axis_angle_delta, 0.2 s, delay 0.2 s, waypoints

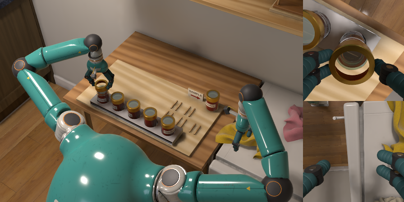R 378 -336 213, 0 0 -100, 100 0 0, 63, tips 0 -41 146, 12 40 146, -12 40 147. L 392 339 137, 1 1 -100, -41 91 0, 51, tips 0 33 145, 12 -34 146, -12 -35 146. Base. Camera -513 -597 1383, 55 40 -73, 56 -83 -4

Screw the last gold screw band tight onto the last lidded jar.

right position: 0.0 0.0 0.0; gripper: 6.3; thumb: 0.0 0.0 0.0; index: 0.0 0.0 0.0; middle: 0.0 0.0 0.0
left position: 0.1 0.0 -0.3; rotation: 0.92 0.25 0.29 0.1; gripper: 3.6; thumb: 0.0 -3.3 -1.3; index: 0.0 2.7 -0.8; middle: 0.0 2.8 -0.8
base: 0.0 0.0 0.0
